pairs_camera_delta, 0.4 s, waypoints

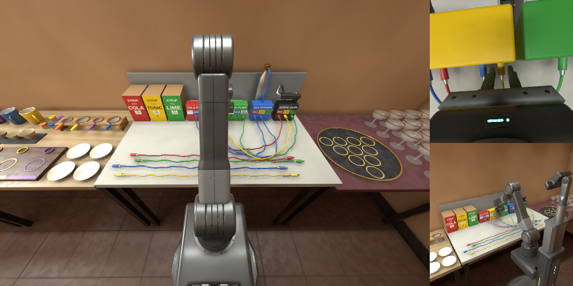R 54 -171 927, 0 39 92, 100 0 0, 27. Base. Head 0 46. Camera 600, 0 -70 -72

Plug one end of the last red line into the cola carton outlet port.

position x=-6 y=-4 z=-39 rotation rx=-0.1 ry=-2.8 rz=-2.8
